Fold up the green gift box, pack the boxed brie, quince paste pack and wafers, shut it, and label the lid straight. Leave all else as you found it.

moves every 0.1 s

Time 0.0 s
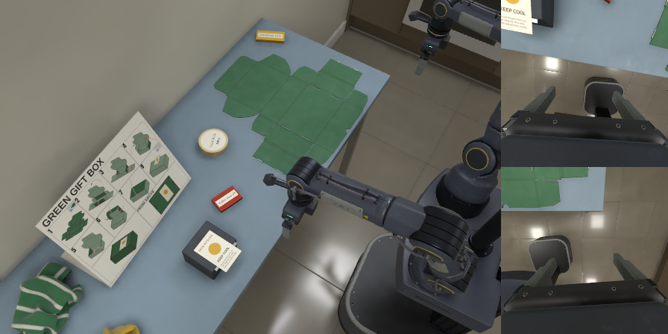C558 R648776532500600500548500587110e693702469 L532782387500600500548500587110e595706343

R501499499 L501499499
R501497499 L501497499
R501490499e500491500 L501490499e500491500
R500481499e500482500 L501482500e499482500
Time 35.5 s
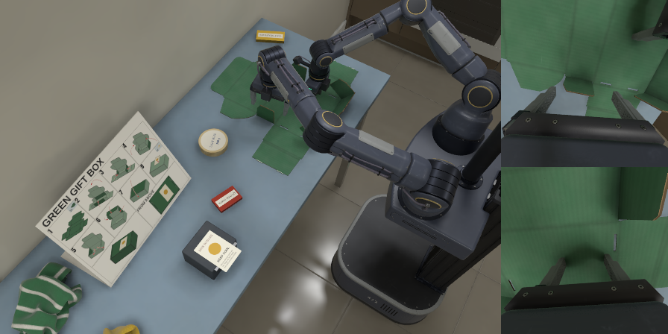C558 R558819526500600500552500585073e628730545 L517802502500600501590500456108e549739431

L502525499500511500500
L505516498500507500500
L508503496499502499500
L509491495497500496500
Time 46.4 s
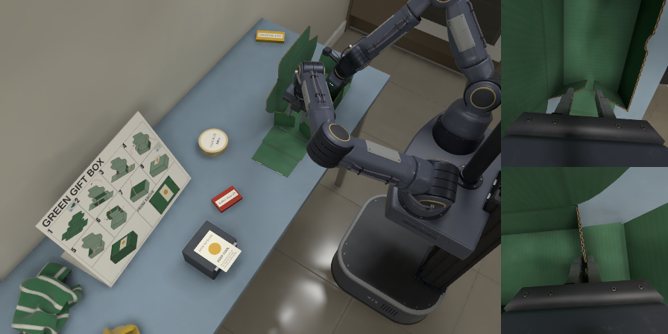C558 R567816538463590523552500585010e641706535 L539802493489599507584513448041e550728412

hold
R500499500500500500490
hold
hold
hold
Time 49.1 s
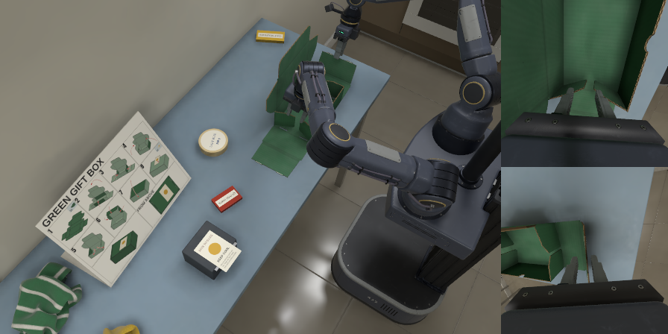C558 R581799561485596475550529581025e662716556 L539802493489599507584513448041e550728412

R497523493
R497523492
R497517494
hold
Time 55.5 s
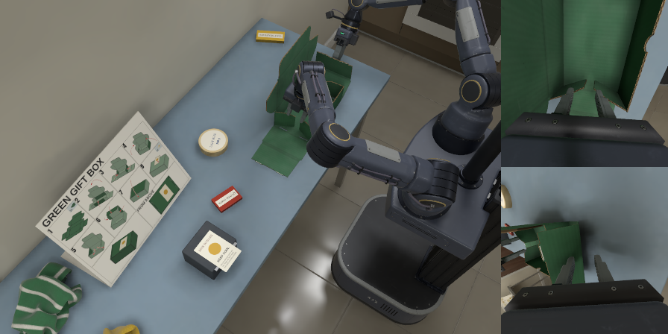C558 R578804556469580449542559569045e666727564 L539802493489599507584513448041e550728412

R490512482492501505514
R489505480494501504500
R488498480497502504503
R489493480502504505500
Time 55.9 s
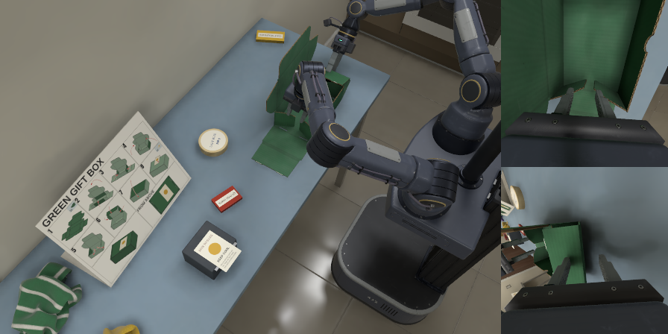C558 R574806550464575444540567563055e666732566 L539802493489599507584513448041e550728412

R489491480505506506500
R490490482509508506500 L500509496
R491491484512509506500 L500509496499499499504
R493492487514509505500 L500508496
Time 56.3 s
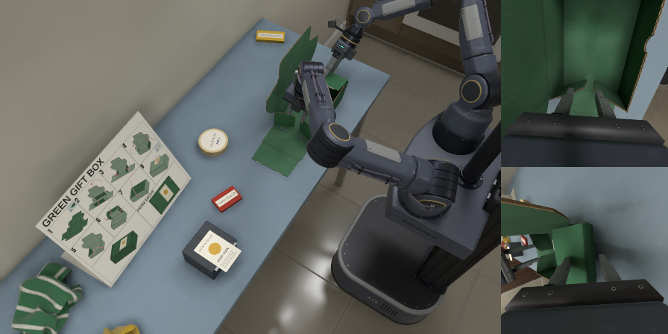C558 R569802542450577461541561567054e668722562 L539802493489599508585513448042e550728412

R494493488515508503503 L500506496499500499506
R494494489517507502500 L500504496
R494496489518506500500 L500504496
R495498489518504498500 L501504496
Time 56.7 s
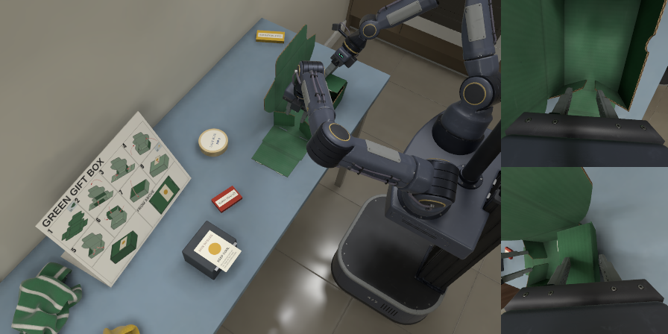C558 R567800538446583485547545576056e663707550 L539802493490599508584513448046e550728412

R495500489518502495500 L501504496
R496502490518501493496
R496503492517501492500
R497505494516501492500
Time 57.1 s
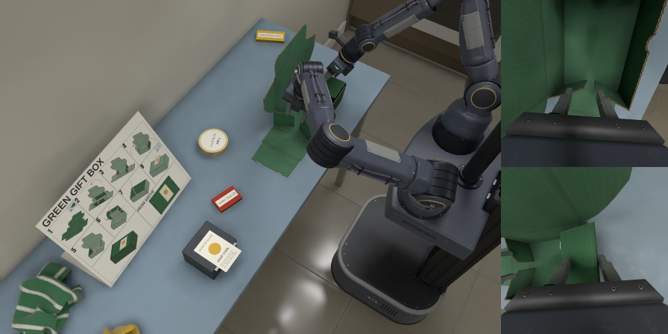C558 R565801534453588507552521583054e651696530 L539802493490599507585513448046e550727412

R498508496515500492493e472495464
R499514497513500492500
R500520499511500493494
R501521501506500496500 L502506498
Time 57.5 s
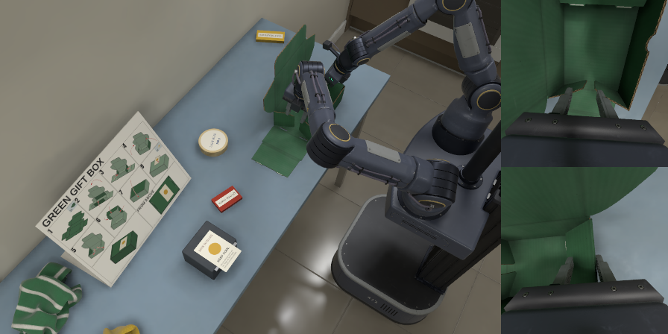C558 R564807533462590522552501585043e640695516 L539802493490599507585513448046e550727412

R502522501502500498500 L501507498
R502520502 L502508498
R503517502500500499484 L501509498
R503511504
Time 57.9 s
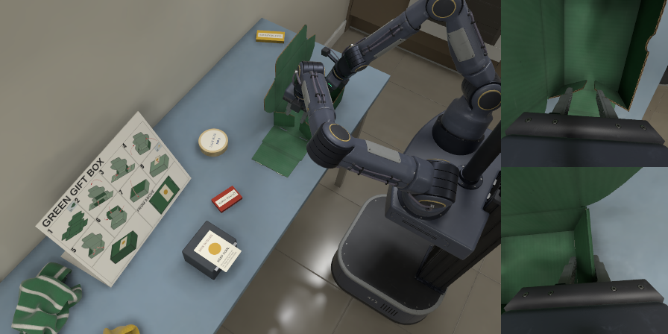C558 R565814535463590523553500585029e634698514 L539802493489599508584513448046e550727412

R503507503500500500490 L501509498
R504506505500500500490
R504505505500500500490
R504504504500500500490
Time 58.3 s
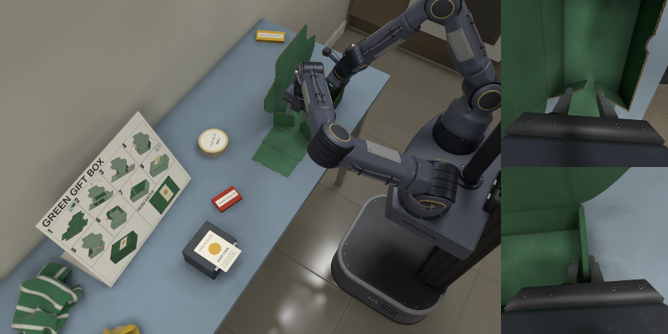C558 R566815536462590523552500585014e633699514 L539802493489599508584513448046e550728412

R503503502500500499492 L501509497
R502502502500500499493
R502502501500500500494
R501502500500500500495
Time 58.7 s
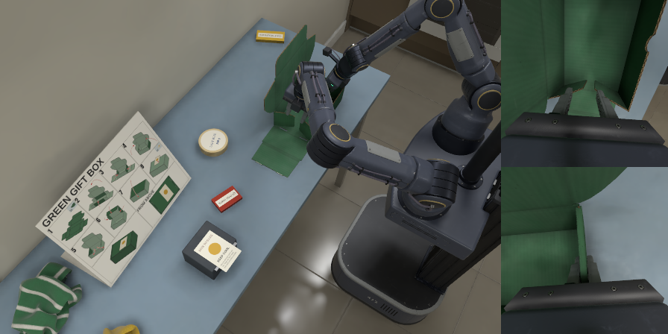C558 R566815537462590523552500585010e634699515 L539802493489599508584513448046e550727412

R501502500500501500495
R501502500500501500495
hold
hold
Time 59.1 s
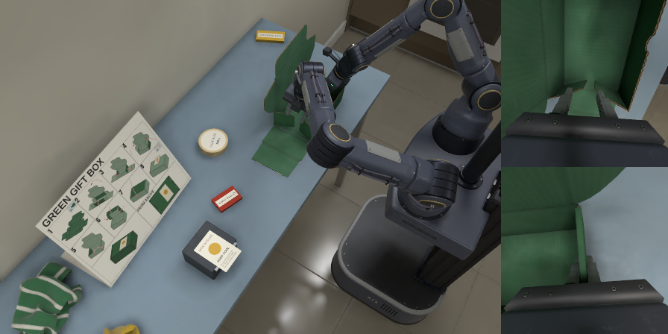C558 R566815537462590523553500585009e633699514 L539802493489599508584513448046e550727412

hold
hold
hold
hold
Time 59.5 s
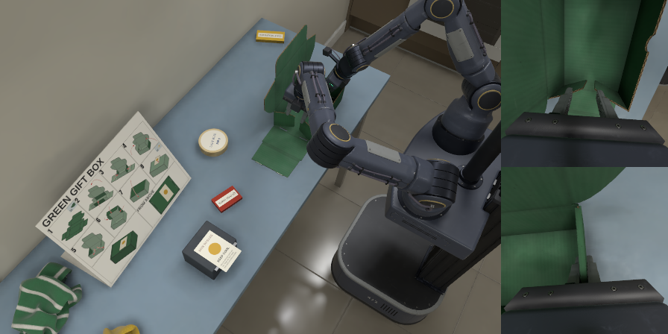C558 R566815537463590523553500585008e633699514 L539802493489599508584513448046e550727412

L501497494496494495500
L501486490495489491497
L499481487496486492500
L496482485497485494489
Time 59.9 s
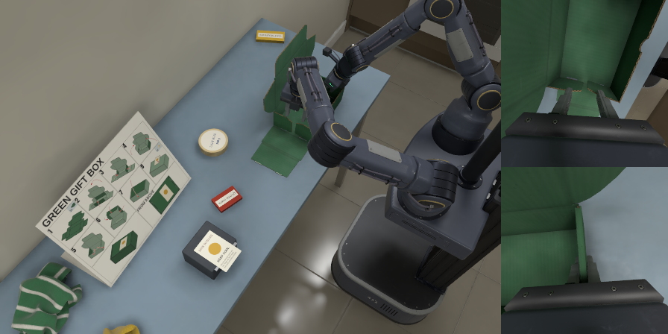C558 R566815537463590523553500585009e634699514 L538797489498600502592502462047e551726411

L494490482498483497500
L491496480499482499482e501497486
R501501500 L491499479500482500500
L490499479500482500494
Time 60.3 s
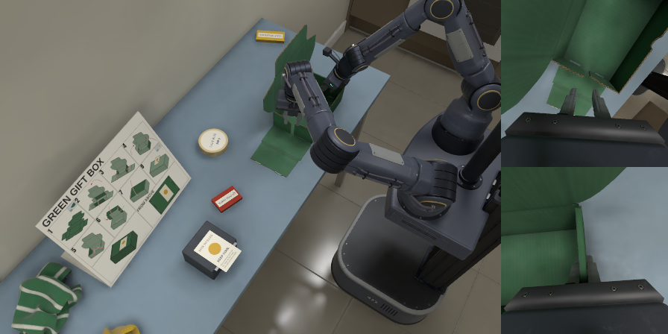C558 R566815537463590524553500585009e634699514 L535795482500600500599500483029e552724406

L490499479500481500500
L490500479500481500493
L491501480500482500500
L490502480500482500493
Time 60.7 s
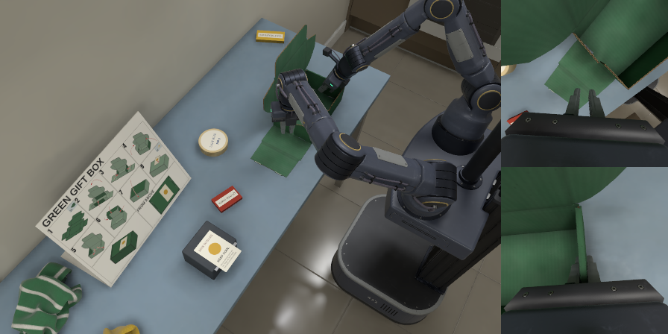C558 R566815537463590524553500585008e634699514 L530795472500600501599500513010e554721399

L491503481500482500500e501499488
L490505481499481500500e501500489
L490507482500482500500e501501491
L489509483500482500500e501501491
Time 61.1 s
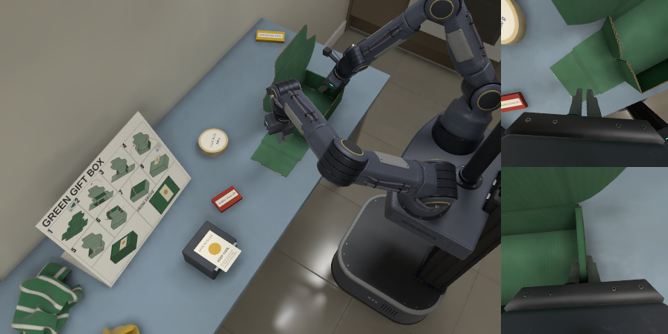C558 R566815537463590524553500585009e633699514 L525798464500600500592500539008e555720394

L489511483500482500500e500502492
L488513483500482500503e499503494
L488517483500482500503e498506494
L488519485500482500492e496508496
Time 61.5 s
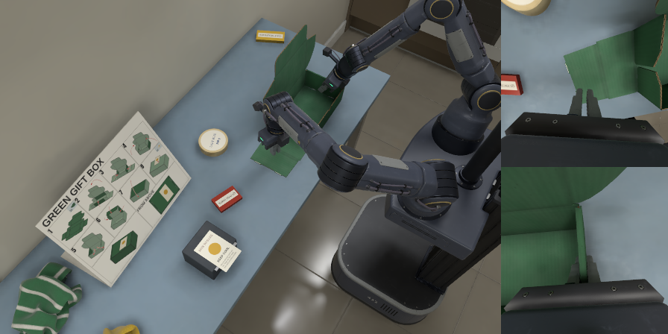C558 R566815537463590524553500585009e633699514 L520805457500600500579500562008e555721391

L488521487500482501500e495509497
L488521487500482501500
L488521487500482500500
L488521488500482500500
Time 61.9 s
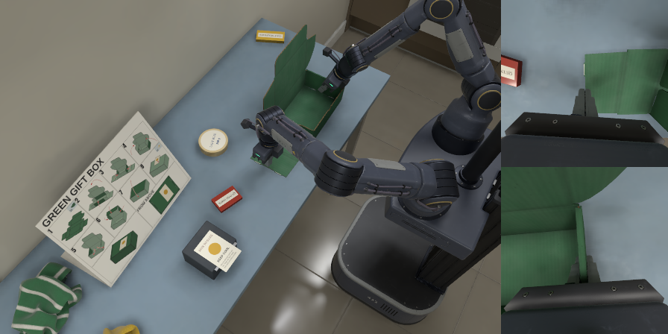C558 R566815537463590524553500585008e633699514 L514814451500600500559500580000e553724390

L492518492500488500500
L497514496500494500500
L500511499
L501509500
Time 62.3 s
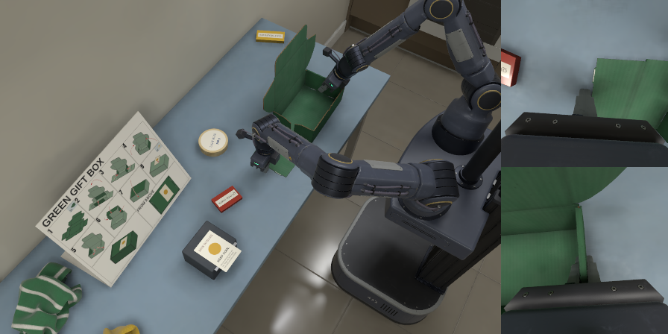C558 R566815537463590524553500585008e633699514 L512819450500600500552500585000e551728390

L501505500
hold
hold
L500502502
L499501504500501500500
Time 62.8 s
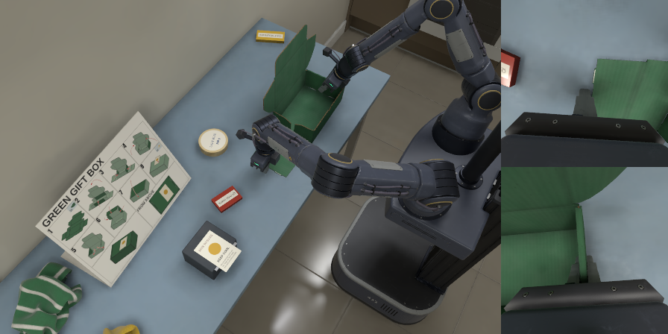C558 R566815537463590524553500585009e633699514 L512820450500600500552500585000e551728390

L501500506
L503500508
hold
L503499504501501500500
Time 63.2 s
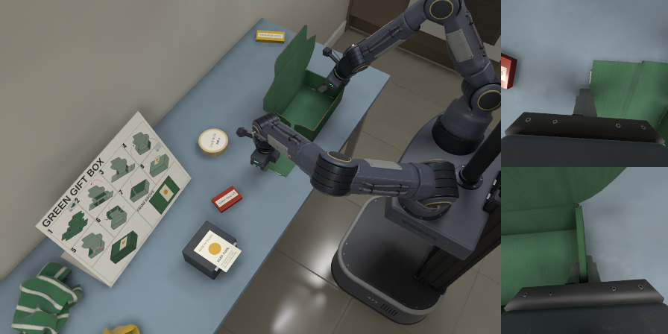C558 R566815537463590524553500585009e633699514 L512820452500600500553500585000e551728392

L503496503506501497500
L503492503512500493500e499511481
L503489503515500490500
L503488503515500490500
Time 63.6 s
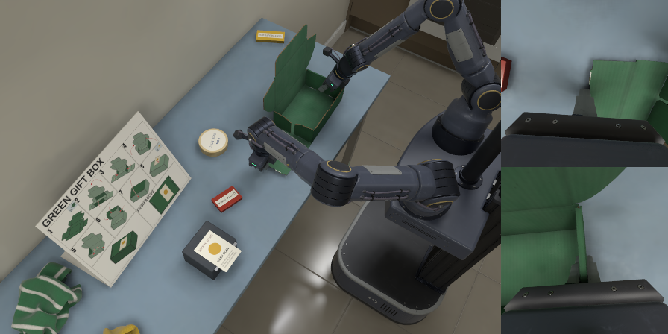C558 R567815537463590524553500585009e634699514 L513818452506599510553488584000e551731385

L504486504515500491500
L505485505515500491500
L505484507515500491500
L506483509514501492500
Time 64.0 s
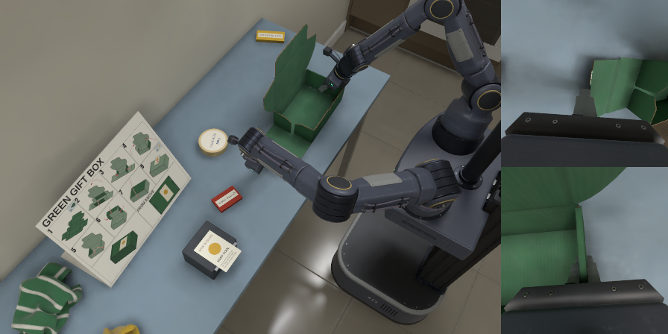C558 R567815537463590524553500585009e634699514 L513812454520592533549461578000e551736378

L509481512511501493500
L512481515508500495500
L514485520506500496500
L516491522e497503505
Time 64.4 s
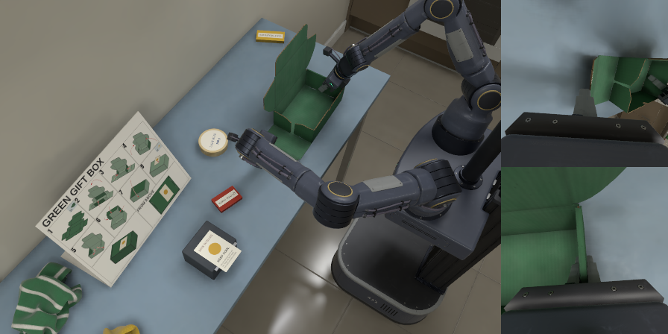C558 R567815538463590524553500585009e634699514 L516806458527586544546449573000e552737376

L516497523
L516503522
L511505516
hold
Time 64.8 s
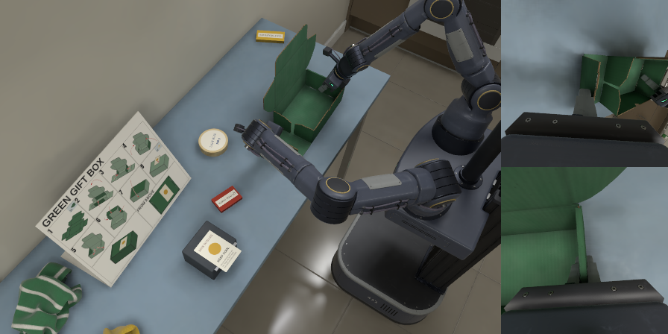C558 R567815537463590524553500585009e633699514 L522805467528585545545447572000e551737379

hold
hold
L502509502
L502519503
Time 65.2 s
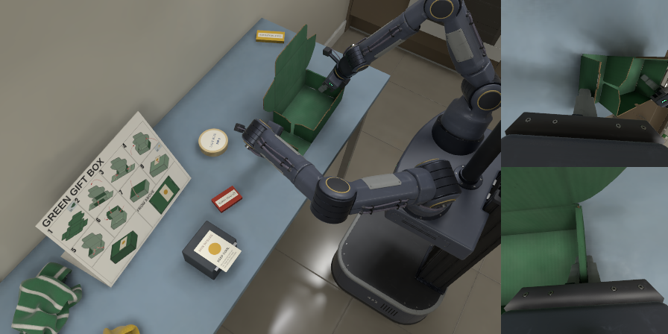C558 R567815537463590524553500585009e633699514 L522806467528585545545447572000e550738379

L502525503500501500500
L502521503500501500517
L503507504501500500500
L504493505502500499540
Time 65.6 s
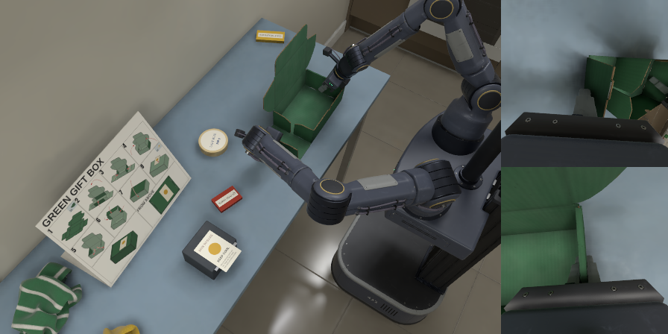C558 R566815537463590524553500585009e633699514 L522814468528585545545447571001e549742380

L505485506503500498540
L506483508505500497537
L508484511508500495500
L510487514510500494510e498514495
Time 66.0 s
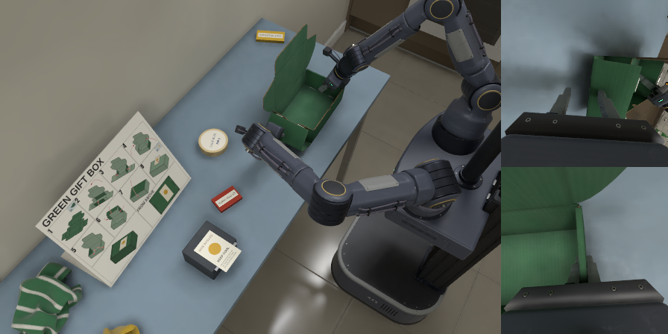C558 R567815537463590524554500584009e633699514 L523808470531581550544441568051e549742379

L512490517510499495500e498515495
L514493519508498497500e499509497
L515494521507496501500e501501497
L514495520505494506500e503493496
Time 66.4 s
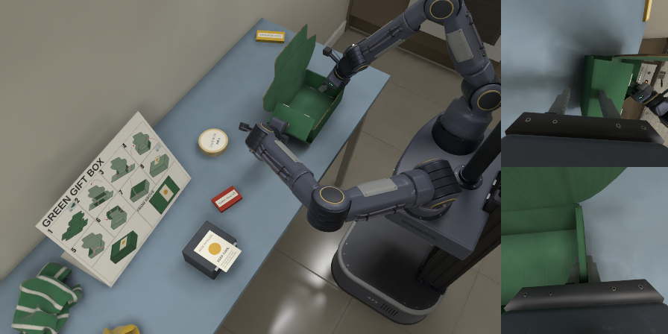C558 R567815537463590524553500584009e633699514 L528804478534571562538430560055e549745377

L512495517501492511500e506480498
L510495513498491514503
L509495511495491516500
L508494509494492516500
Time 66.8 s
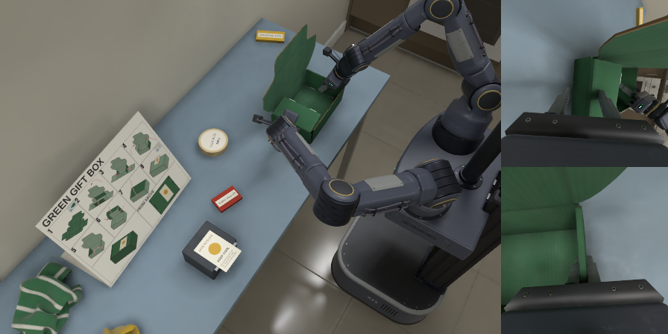C558 R567815537463590524553500585009e633699514 L532802484513576564542437566056e552733377

L508494509493493517500
L507496508492494517500
L507498509489496516500
L508500510487497515496
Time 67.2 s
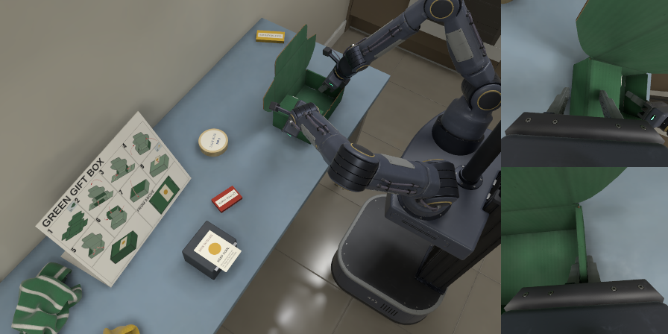C558 R566815537463590524553500585009e633699514 L535800488488583555549457576058e561712390

L508502509486498514500
L507504508486499513500e514481542
R500501499500499500500 L505505506485500511500e509491537
L503508504485500510500e505497534
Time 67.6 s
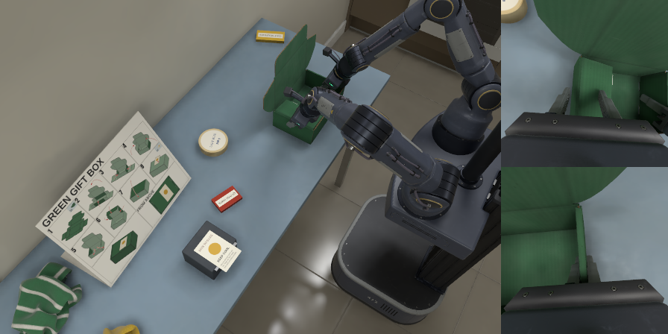C558 R566815537463590524553500585009e633699514 L537801491472588538553481583054e567703407

L502514502486500509495
L501519501489499507489
L500522499493500504500
L500521498497500502497
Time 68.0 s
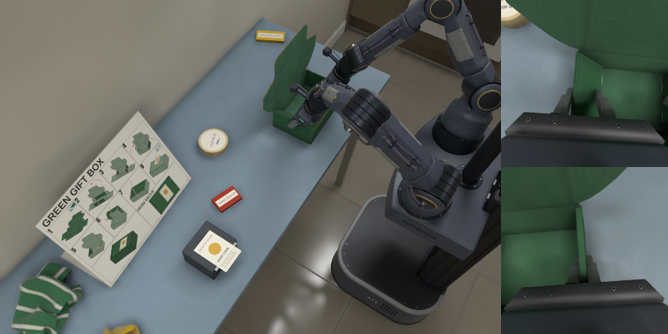C558 R566815537463590524553500585009e633699514 L537808492463590524554499584043e567704419

L500519497
L499516497500500500490
L498510495500500500486
L498506495500500500490
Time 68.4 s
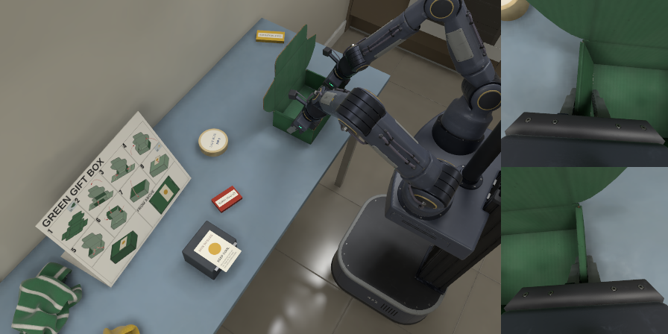C558 R566815537463590524553500585009e633699514 L537814491463590524554500584027e566706421

L498505494499500500490
L497504494500500499490
L498503495500500499490
L498502496500500500491
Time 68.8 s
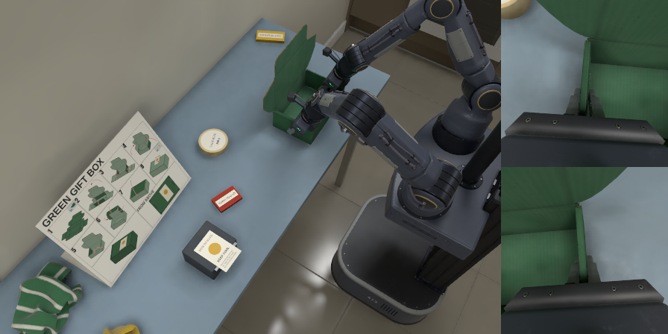C558 R566815537463590523553500585009e633699514 L536815489463590524554500584015e565707421

L499502497500500500493
L500502498500500500494
L500501499500500500494
L500501499500500500495
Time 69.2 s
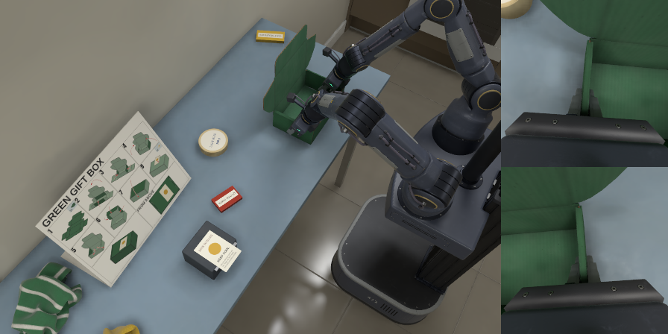C558 R566815537463590523553500585009e633699514 L535815489463590524553500585010e565707421

L500501499500500500495
L501501499500500500495
hold
hold
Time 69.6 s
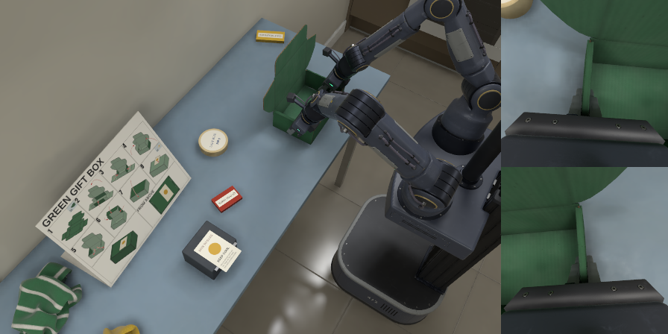C558 R566815537463590523553500585009e633699514 L535815488463590523553500585009e565707421

hold
hold
hold
hold
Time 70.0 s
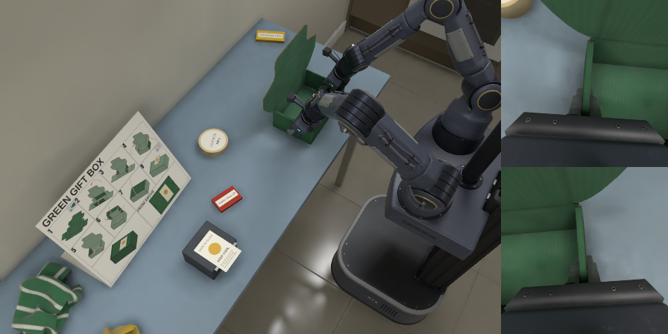C558 R566815537463590523553500585009e633699514 L535816488463590523553500585009e565707421

R502504501506500496507 L501501500500501500507
R503507502511500493500
R503509503514501491500
R503512503515502490507
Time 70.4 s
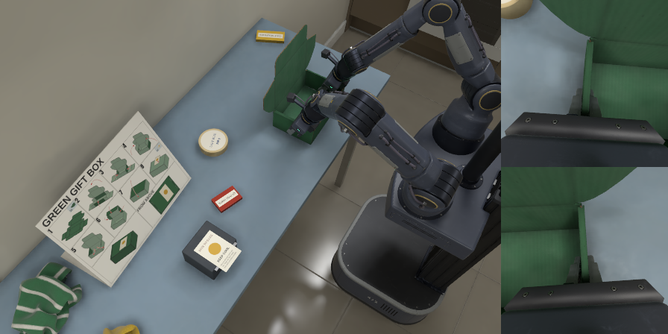C558 R567816537467589531552490585014e630699508 L535816488463590523554501584009e565707421

R502514502510502493507
R502517501507502496507
R502519501504501497507 L501501500500500500507
R501519500503501498507
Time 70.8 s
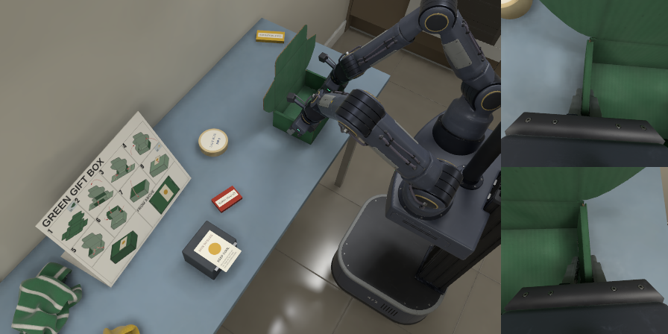C558 R567816538471589537552482583021e627701504 L535816488463590523554501584009e565707421

R501518500504501499507
R500517500504501499507
R500516500
hold
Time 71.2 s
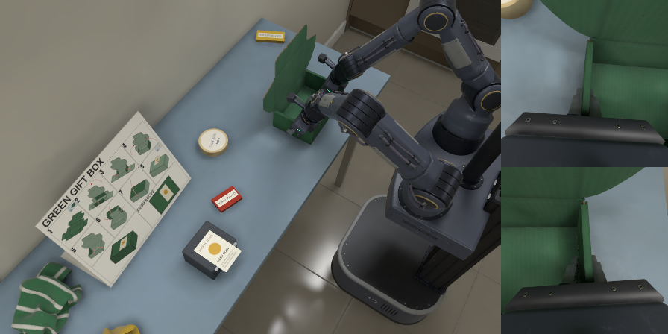C558 R567817538473589536551481584022e627701505 L535816488463590523554501584009e565707421

hold
R500515500503501501510
R500515500503501501506 L500504498494500504500
R499515499 L499506496489500507500
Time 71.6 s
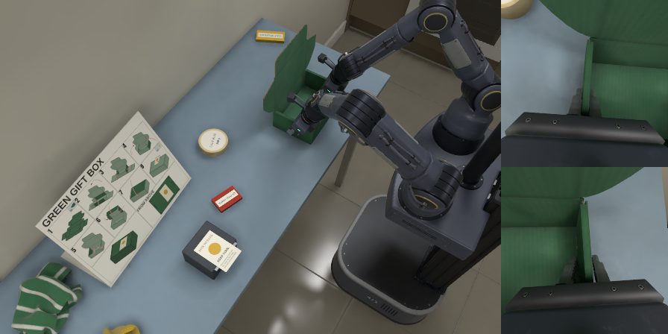C558 R568817538474589537552480583029e627701505 L535816488462590521554503584010e565707422

R498511498497501505500 L498509495487499509507
R497506496492501508500 L498511495487499508507
R497502496490501509500 L499514495490498506507
R498498498491501509500 L499517495493498505507
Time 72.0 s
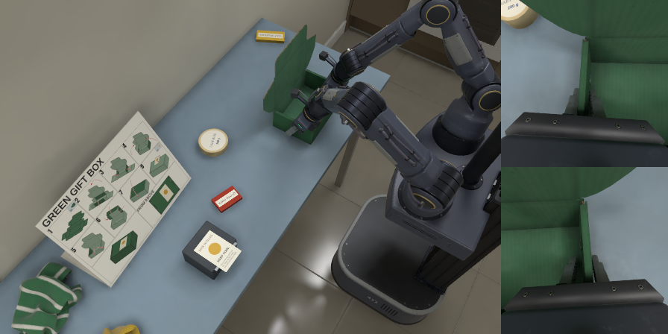C558 R567817536468591527553493585028e630701512 L535816487455589511554516583019e567707427

R499497500495500507500 L500519496495499503507
L500520496496499502507
L500518497497499502507
hold
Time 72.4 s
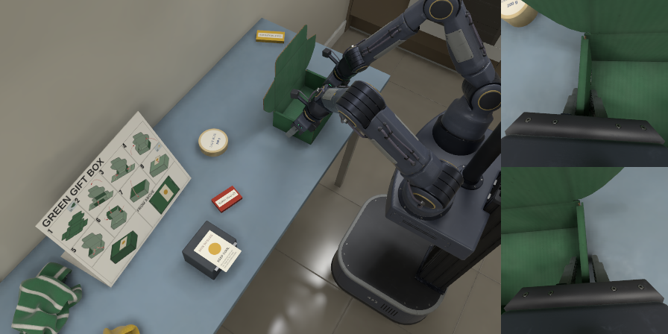C558 R567816536464590523553500585028e632700514 L535817487455589509553518583022e567708428

L499516498498499503507
hold
hold
L499516498499499503510
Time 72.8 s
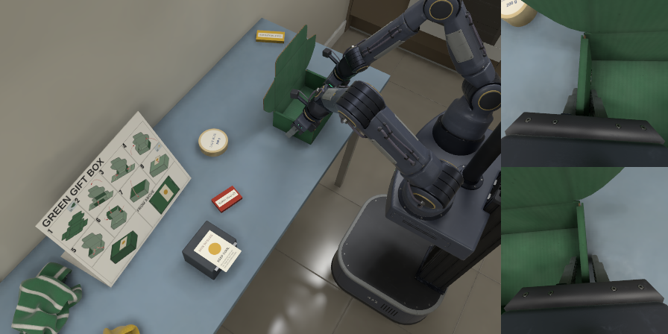C558 R566816536463590523553500585028e632700514 L535817487456589509554519582022e567708429

L499516498499499504507
L500515500501499503500
L501511502506499500500
L502506503510500497500
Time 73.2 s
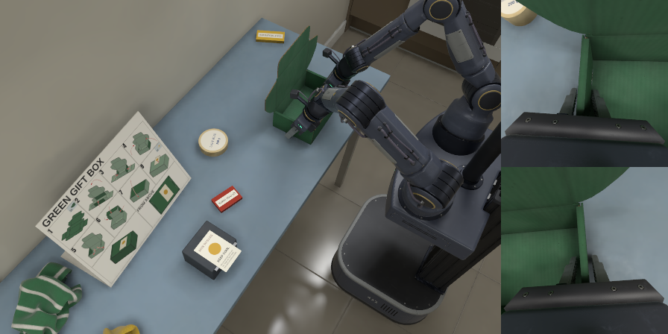C558 R567816536463590523553500585028e632700514 L535817487456590509553517583027e566708428

L502501503513500495500e494500481
L501497502513499496500
L499497500509499499500
hold
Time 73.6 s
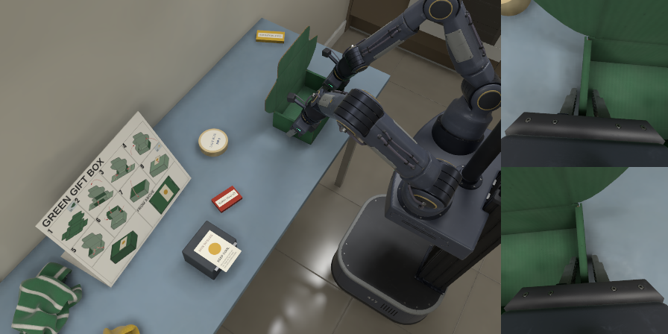C558 R566816537463590523553500585028e633700514 L536817488463591521553502585029e565707421

L499499499
hold
hold
hold
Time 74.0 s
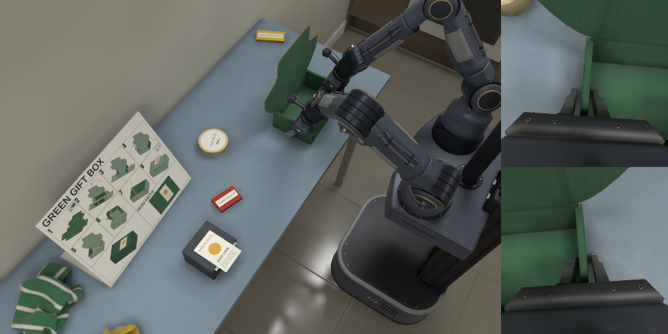C558 R566816537463590523553500585028e633699514 L536816488463590523553501585029e565707421

hold
R501501500
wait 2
R507486497500500500503 L505488497500501500503
R512471493500500500507 L511474493500501500505
